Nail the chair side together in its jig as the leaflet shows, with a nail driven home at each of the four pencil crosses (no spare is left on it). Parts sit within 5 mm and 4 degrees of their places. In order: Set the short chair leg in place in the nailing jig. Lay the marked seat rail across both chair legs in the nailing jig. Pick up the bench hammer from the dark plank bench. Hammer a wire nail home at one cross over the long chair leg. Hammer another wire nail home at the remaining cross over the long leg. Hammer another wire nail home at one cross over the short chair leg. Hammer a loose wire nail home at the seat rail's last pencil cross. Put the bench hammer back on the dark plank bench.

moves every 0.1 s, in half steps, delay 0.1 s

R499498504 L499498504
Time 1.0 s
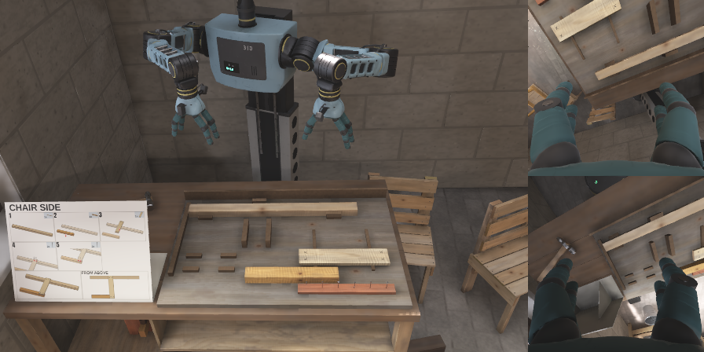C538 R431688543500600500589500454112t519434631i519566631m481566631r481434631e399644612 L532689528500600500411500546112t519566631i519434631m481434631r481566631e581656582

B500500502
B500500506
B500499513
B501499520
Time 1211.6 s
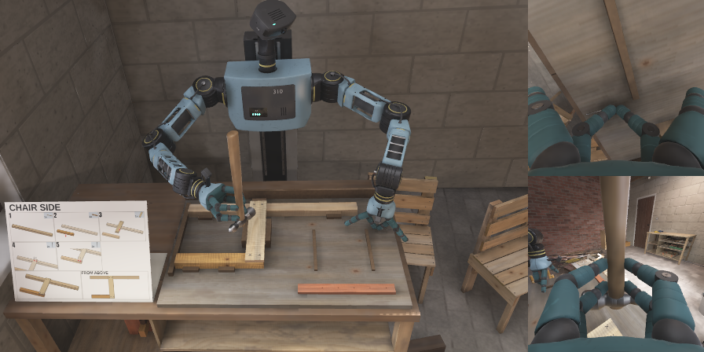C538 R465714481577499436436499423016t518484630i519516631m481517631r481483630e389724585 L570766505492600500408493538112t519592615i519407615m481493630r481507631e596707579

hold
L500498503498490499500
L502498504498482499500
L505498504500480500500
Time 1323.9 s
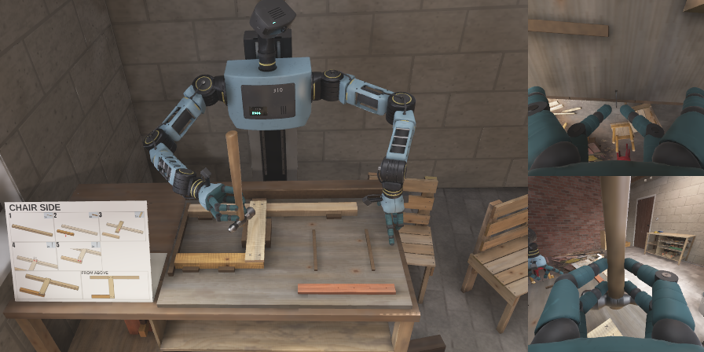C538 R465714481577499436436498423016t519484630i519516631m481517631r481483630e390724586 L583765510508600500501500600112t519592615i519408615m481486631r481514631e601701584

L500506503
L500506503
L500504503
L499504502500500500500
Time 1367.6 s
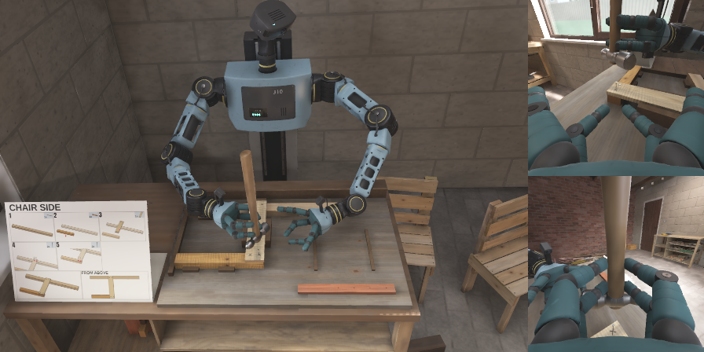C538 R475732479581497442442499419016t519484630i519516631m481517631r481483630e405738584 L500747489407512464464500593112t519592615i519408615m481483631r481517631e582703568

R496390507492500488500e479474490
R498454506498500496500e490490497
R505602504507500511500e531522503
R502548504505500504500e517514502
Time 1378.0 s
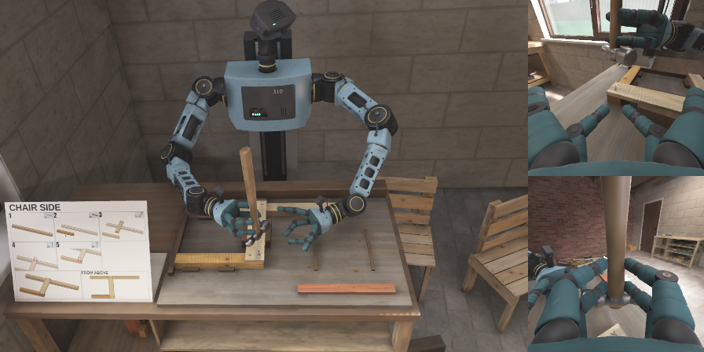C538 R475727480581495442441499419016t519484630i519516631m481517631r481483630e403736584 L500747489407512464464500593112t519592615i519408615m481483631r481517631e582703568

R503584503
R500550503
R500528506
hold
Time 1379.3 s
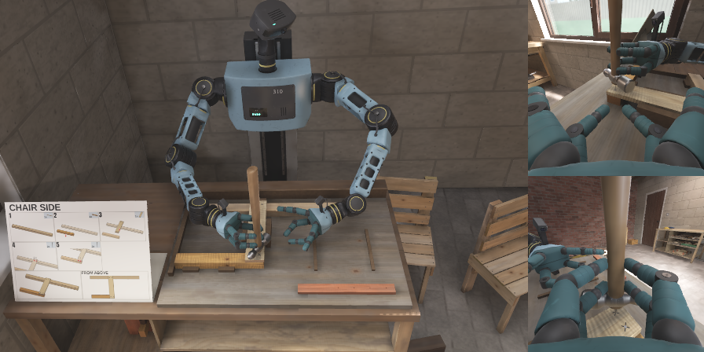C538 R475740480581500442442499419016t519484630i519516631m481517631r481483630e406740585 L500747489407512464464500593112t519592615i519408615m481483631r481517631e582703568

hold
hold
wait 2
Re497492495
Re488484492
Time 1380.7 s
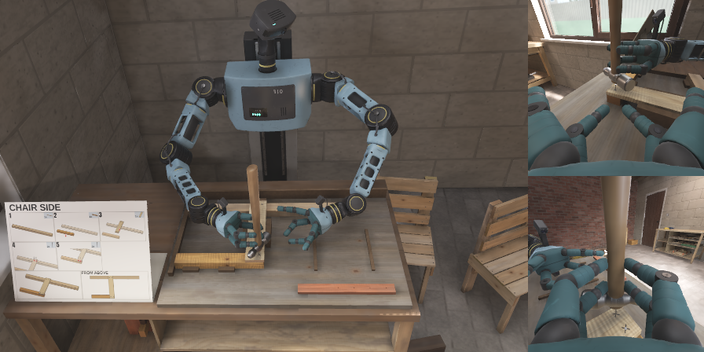C538 R475739480581500442442499419016t519484630i519516631m481517631r481483630e402736584 L500747489407512464464500593112t519592615i519408615m481483631r481517631e582703568

R493372502490502487500
R498496499498500499500e510500495
R505648497510500513500e547536501
R503566500503500505500e520518501
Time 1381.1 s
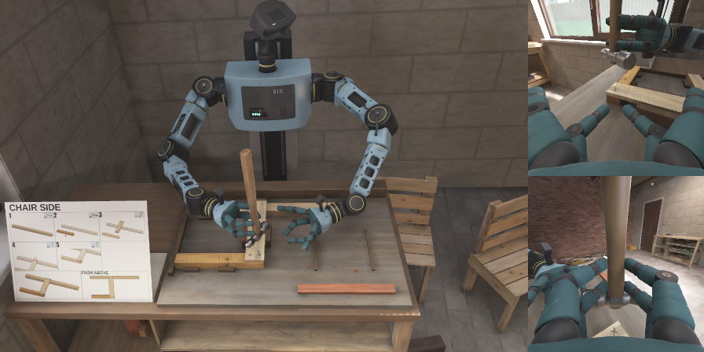C538 R475732479581497441441499419016t519484630i519516631m481517631r481483630e401734583 L500747489407512464464500593112t519592615i519408615m481483631r481517631e582703568

R496394507492500491500e477472493
R498454506497500497500e489488498
R505602504508500509500e533524499
R503550503505500504500e517516502
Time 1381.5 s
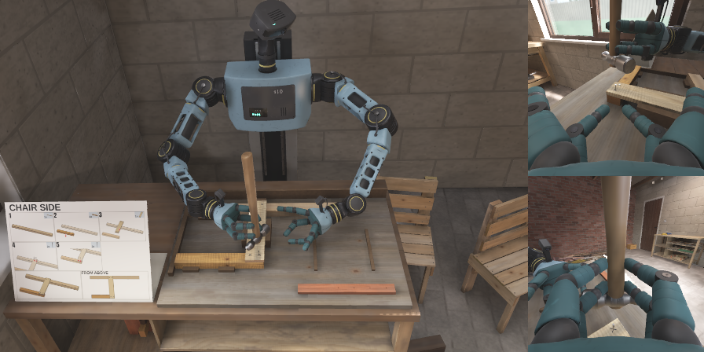C538 R475733479581497441441499419016t519484630i519516631m481517631r481483630e401734583 L500747489407512464464500593112t519592615i519408615m481483631r481517631e582703568

R498390506493500489500e480472493
R499454504497500497500e490490497
R505604504507500511500e533526502
R502550504503500503500e517516502
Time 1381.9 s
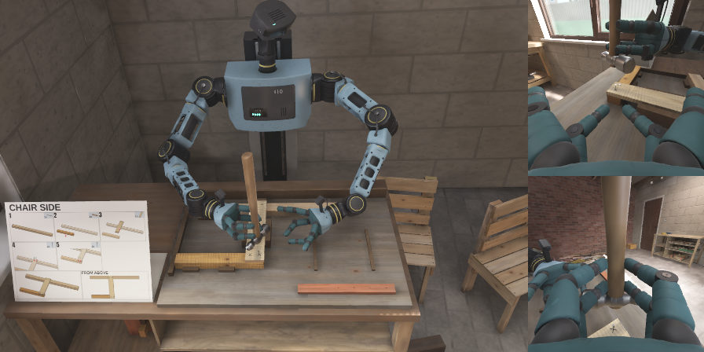C538 R475733479581498441441499419016t519484630i519516631m481517631r481483630e401734583 L500747489407512464464500593112t519592615i519408615m481483631r481517631e582703568

R496390507492500488500e480472493
R499454504497500495500e490488497
R505604504507500511500e531524500
R502548504505500504500e516514500
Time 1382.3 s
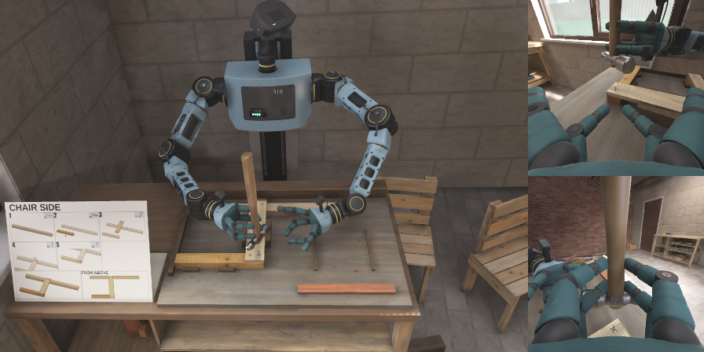C538 R475734479581497441441499419016t519484630i519516631m481517631r481483630e401734583 L500747489407512464464500593112t519592615i519408615m481483631r481517631e582703568

R495390506493500489500e480472493
R499454504498500496500e491490498
R506604502507500511500e534526500
R502550504502500504500e516516500
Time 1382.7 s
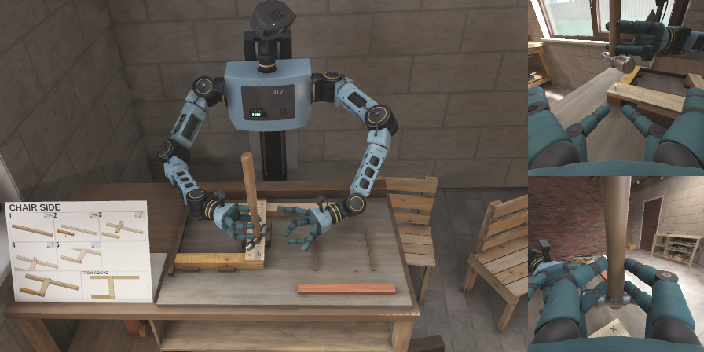C538 R475739479581499441441499419016t519484630i519516631m481517631r481483630e403736583 L500747489407512464464500593112t519592615i519408615m481483631r481517631e582703568

R496390507492500488500e478472492
R498454506497500495500e490488497
R505604504507498511500
R502550504503498505500
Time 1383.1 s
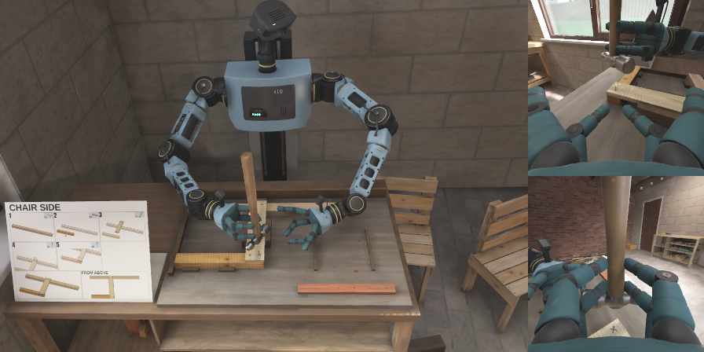C538 R475734479581497441441499419016t519484630i519516631m481517631r481483630e401734583 L500747489407512464464500593112t519592615i519408615m481483631r481517631e582703568

R496390507493500489500e478472492
R499454504498500496500e488488495
R504602501508500509500e533524499
R502550504503500503500e517516502
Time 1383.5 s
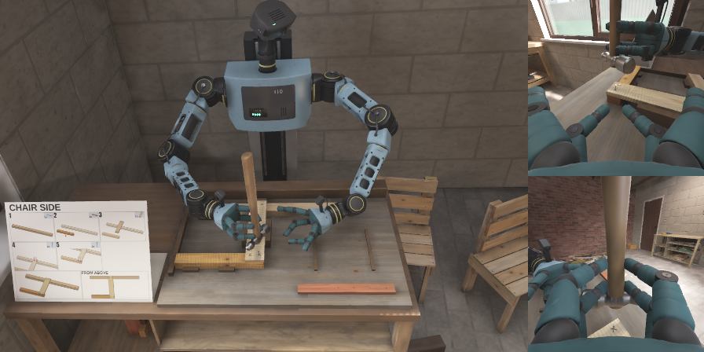C538 R475739479581499441441499419016t519484630i519516631m481517631r481483630e403736583 L500747489407512464464500593112t519592615i519408615m481483631r481517631e582703568

R496390507491500489500e478472495
R498454506497500497500e490488497
R504604501507500511500e534524500
R503550503505500504500e517516502
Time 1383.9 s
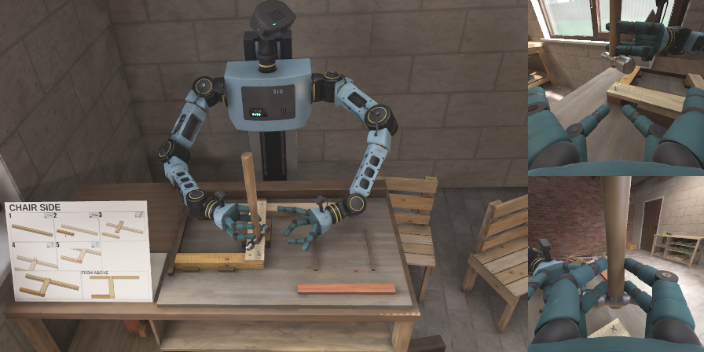C538 R475734479581497441441499419016t519484630i519516631m481517631r481483630e401734583 L500747489407512464464500593112t519592615i519408615m481483631r481517631e582703568

R496390507492500488500e478472492
R498454506498500496500
R505602504507500511500
R502550504503500505500
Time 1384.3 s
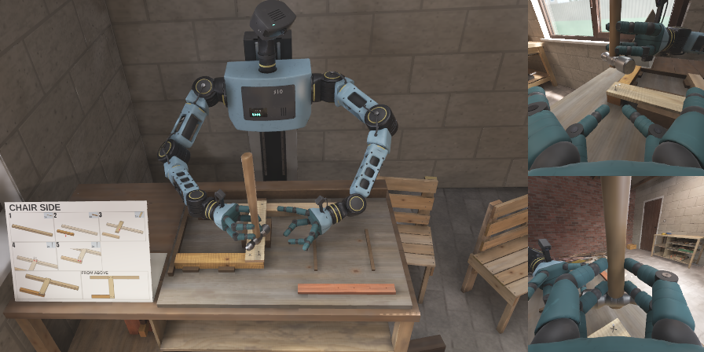C538 R475739479581499441441499419016t519484630i519516631m481517631r481483630e403737583 L500747489407512464464500593112t519592615i519408615m481483631r481517631e582703568

R496390507492500488500e480472493
R499454504497500495500e488486495
R506602502508500509500e533522499
R500548503503500505500e516514500
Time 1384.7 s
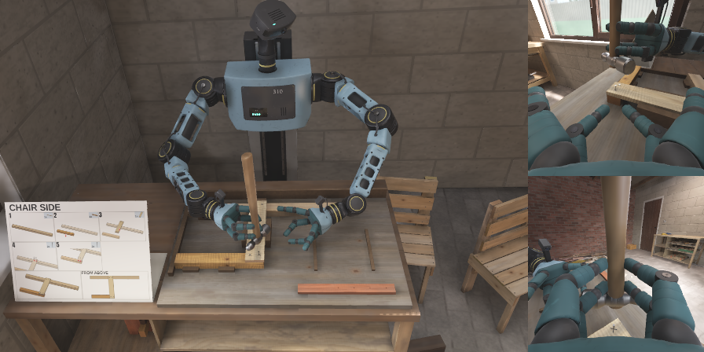C538 R475739479581499441441499419016t519484630i519516631m481517631r481483630e403737583 L500747489407512464464500593112t519592615i519408615m481483631r481517631e582703568

R496390507492500491500e478472492
R498454506495500496500e490488497
R505604504508500509500e534524500
R502548504505500504500e516514500
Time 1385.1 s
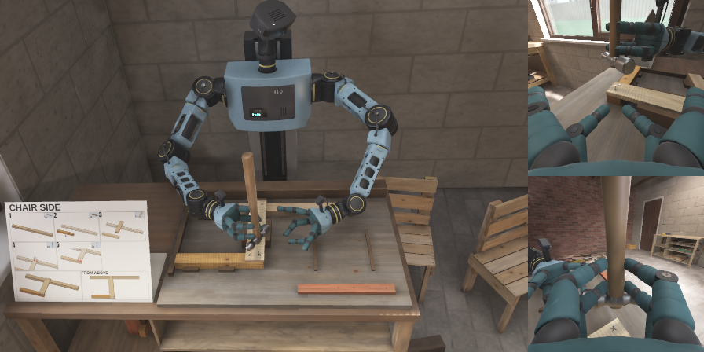C538 R475734479581497441441498419016t519484630i519516631m481517631r481483630e401734583 L500747489407512464464500593112t519592615i519408615m481483631r481517631e582703568

R498390506493500489500e478472492
R499454504497500495500e491490495
R503604503508498509500e534524500
R502550504503500505500e517516502
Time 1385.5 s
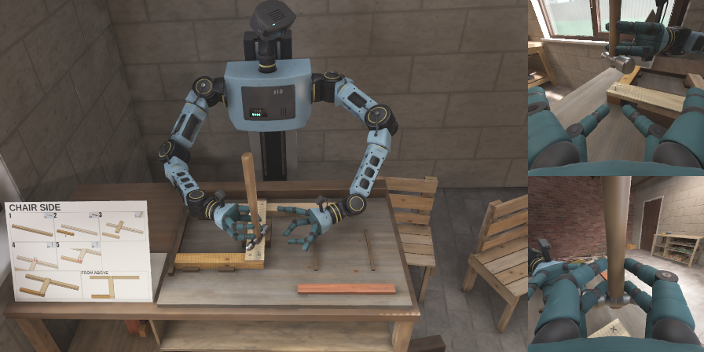C538 R475739479581499441441499419016t519484630i519516631m481517631r481483630e403737583 L500747489407512464464500593112t519592615i519408615m481483631r481517631e582703568

R496378507491500489500e475468492
R497382510492500491500
R501502511503500503500
R505590507508500509500
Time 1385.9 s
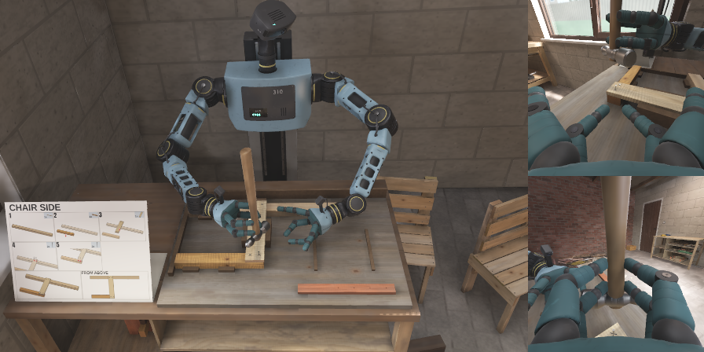C538 R475730480581496441441499419016t519484630i519516631m481517631r481483630e400734583 L500747489407512464464500593112t519592615i519408615m481483631r481517631e582703568

R503586503
R502550501
R502526504
R499510504
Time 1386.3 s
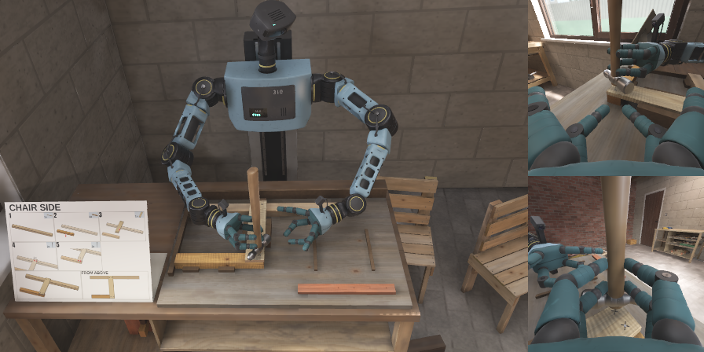C538 R475742480581500441441499419016t519484630i519516631m481517631r481483630e404738584 L500747489407512464464500593112t519592615i519408615m481483631r481517631e582703568

hold
hold
hold
R496408502494500492500e479470490
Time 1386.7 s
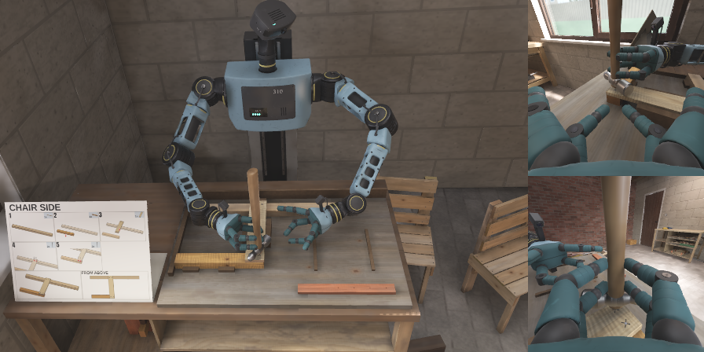C538 R475742480581499441441499419016t519484630i519516631m481517631r481483630e404739584 L500747489407512464464500593112t519592615i519408615m481483631r481517631e582703568

R493354502490500487500
R498474499498500499500
R506638500510498513500e545532499
R504562501503498505500e520516498
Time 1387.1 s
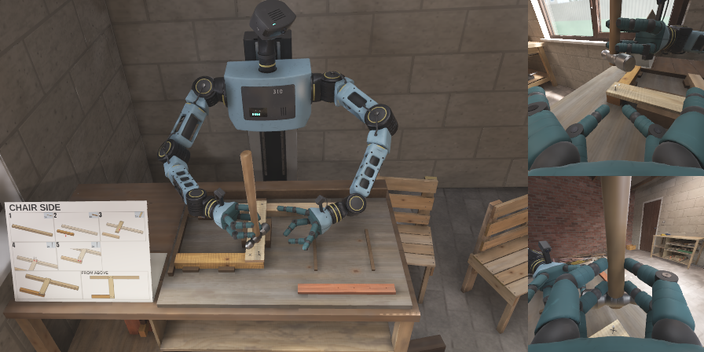C538 R475739479581499441441499419016t519484630i519516631m481517631r481483630e404737584 L500747489407512464464500593112t519592615i519408615m481483631r481517631e582703568

R498392506492500491500e478470492
R498454506497500497500e489488498
R505602504508500509500e533524502
R502548504503500503500e517516502
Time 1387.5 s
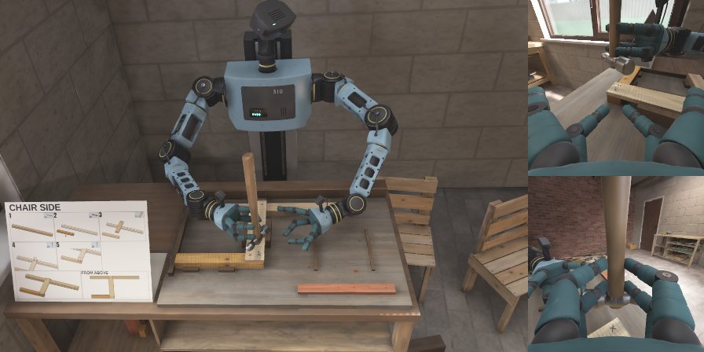C538 R475739479581499441441498419016t519484630i519516631m481517631r481483630e404737583 L500747489407512464464500593112t519592615i519408615m481483631r481517631e582703568

R496390507493500489500e478472492
R499454504497500497500e490488497
R504604501507500511500e534524500
R500548503503500503500e517516502
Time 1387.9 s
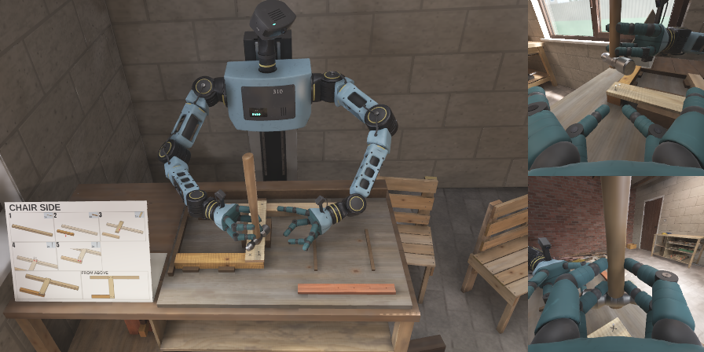C538 R475739479581499441441498419016t519484630i519516631m481517631r481483630e404737583 L500747489407512464464500593112t519592615i519408615m481483631r481517631e582703568

R496390507492500488500e478474495
R498454506498500496500e489490498
R505604504507500511500e534524500
R502548504505500504500e516514500
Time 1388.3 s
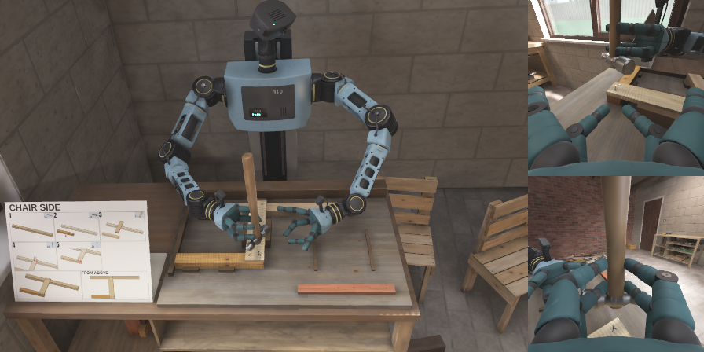C538 R475734479581497441441499419016t519484630i519516631m481517631r481483630e401735583 L500747489407512464464500593112t519592615i519408615m481483631r481517631e582703568

R496390507492500488500e478472492
R499454504497500495500e490490497
R504604501507500511500e535524499
R502550501503500505500e517514502
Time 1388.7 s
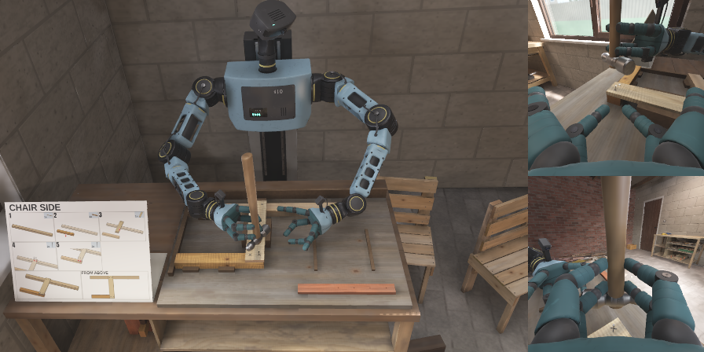C538 R475734479581497441441499419016t519484630i519516631m481517631r481483630e401735583 L500747489407512464464500593112t519592615i519408615m481483631r481517631e582703568

R496390507492500491500e478472495
R498454506498500496500e489490498
R505604504508500509500e534524500
R502550504503500503500e517516502
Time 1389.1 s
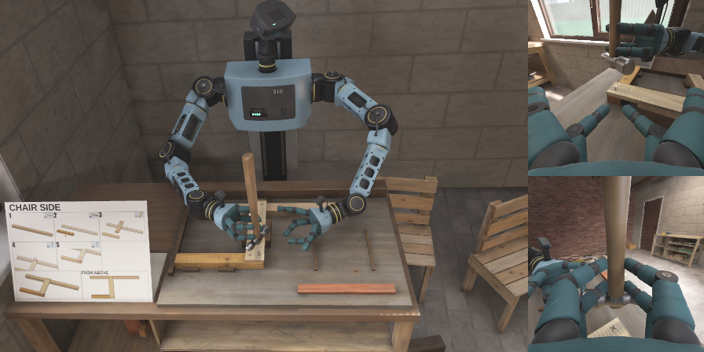C538 R475734479581497441441499419016t519484630i519516631m481517631r481483630e401735583 L500747489407512464464500593112t519592615i519408615m481483631r481517631e582703568

R496390507491500489500e478472492
R499454504497500497500e490490497
R504604501507500511500e534524500
R502548504505500504500e516514500
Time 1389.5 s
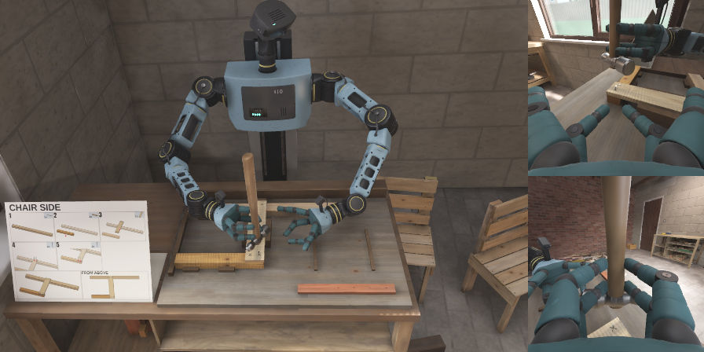C538 R475739479581499441441498419016t519484630i519516631m481517631r481483630e404737583 L500747489407512464464500593112t519592615i519408615m481483631r481517631e582703568

R496390507492500488500e478472495
R498454506497500495500e490490497
R503604503507500511500e535524499
R502548504503500505500e514514502
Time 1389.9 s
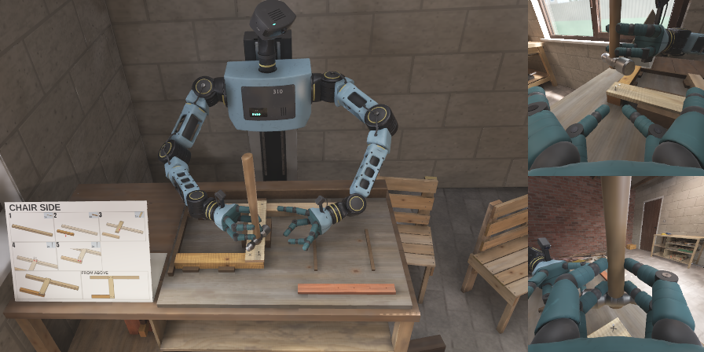C538 R475734479581497441441499419016t519484630i519516631m481517631r481483630e401735583 L500747489407512464464500593112t519592615i519408615m481483631r481517631e582703568

R496390507493500489500e478472492
R499454504498500496500e490490497
R506604502507498511500e537524500
R502548504502500504500e516514500
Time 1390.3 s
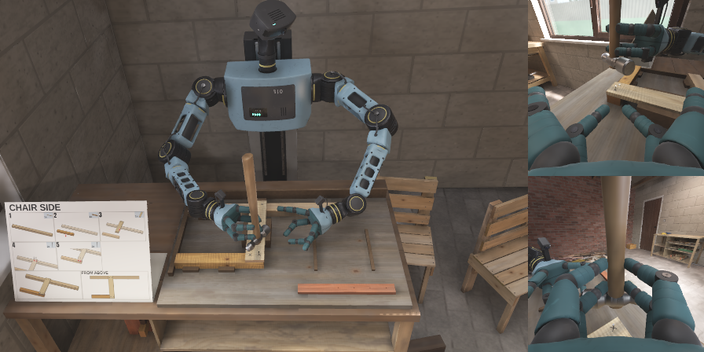C538 R475734479581497441441499419016t519484630i519516631m481517631r481483630e401735583 L500747489407512464464500593112t519592615i519408615m481483631r481517631e582703568

R496390507492500488500e478472495
R498454506498500496500e490490497
R505604504508500509500e535526499
R503550503503500505500e518516500
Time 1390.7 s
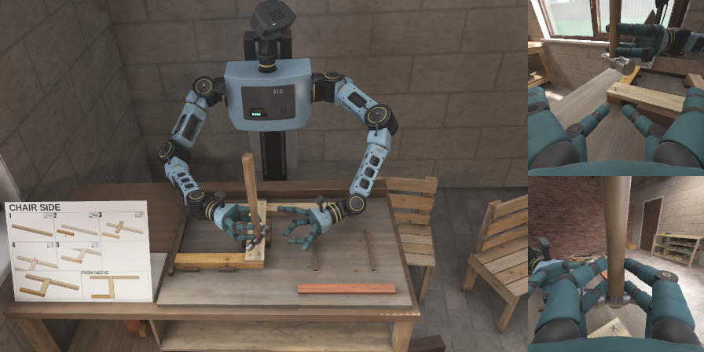C538 R475734479581497441441499419016t519484630i519516631m481517631r481483630e402735583 L500747489407512464464500593112t519592615i519408615m481483631r481517631e582703568

R496390505491500489500e478472492
R497454503495500496500e490488497
R505604504508500509500e534524500
R502548504505500504500e517514502
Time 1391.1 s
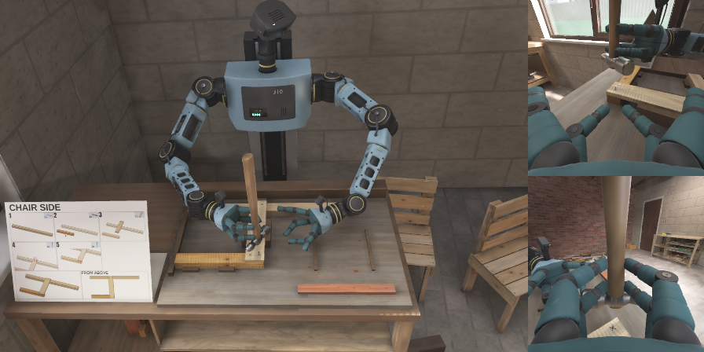C538 R475735479581497441441498419016t519484630i519516631m481517631r481483630e402735583 L500747489407512464464500593112t519592615i519408615m481483631r481517631e582703568

R496390507493500489500e477472493
R498454506497500497500e490490497
R505604504507498511500e534524500
R502548504503500503500e516514500
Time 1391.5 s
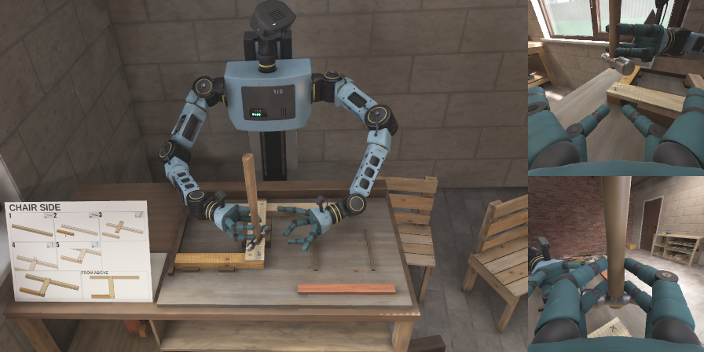C538 R475735479581497441441498419016t519484630i519516631m481517631r481483630e402735583 L500747489407512464464500593112t519592615i519408615m481483631r481517631e582703568

R496378507492500488500e475468492
R497384510494500492500e468466494
R502502510502500504500e497496497
R505588507508500509500e520524504
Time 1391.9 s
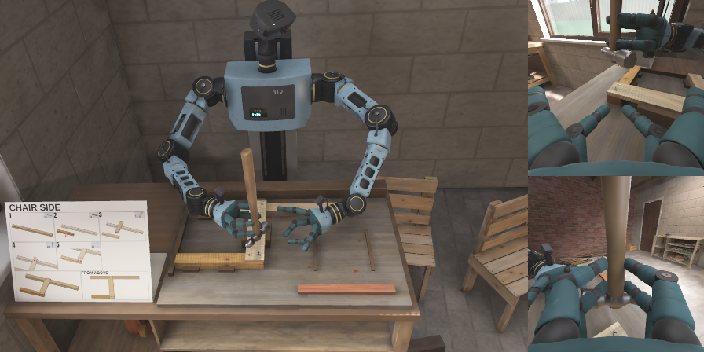C538 R475728480581496441441498419016t519484630i519516631m481517631r481483630e401734583 L500747489407512464464500593112t519592615i519408615m481483631r481517631e582703568

R503586503e527528505
R500550503e521518503
R499526504e516512500
R499510504e510506498
